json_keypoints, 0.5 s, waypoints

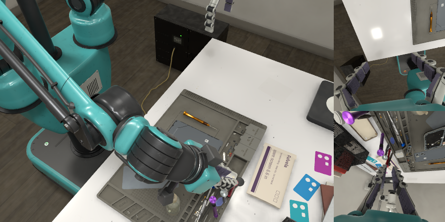R 720 -138 134, 36 50 -79, -81 59 0, 17. L 482 288 201, 0 0 -100, 0 -100 0, 116. Camera 761 -432 704, -34 52 -78, 84 54 -1
{"right": {"points": [677.0, -197.6, 228.7, 735.3, -148.9, 134.1, 705.5, -127.3, 133.9]}, "left": {"points": [482.6, 288.0, 321.4, 482.2, 220.0, 201.4, 482.3, 356.0, 201.5]}}

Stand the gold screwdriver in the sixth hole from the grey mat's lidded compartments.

{"right": {"points": [600.6, -113.8, 258.6, 664.1, -81.7, 159.1, 619.6, -74.1, 144.5]}, "left": {"points": [482.5, 288.2, 321.5, 482.2, 220.1, 201.5, 482.3, 356.1, 201.4]}}
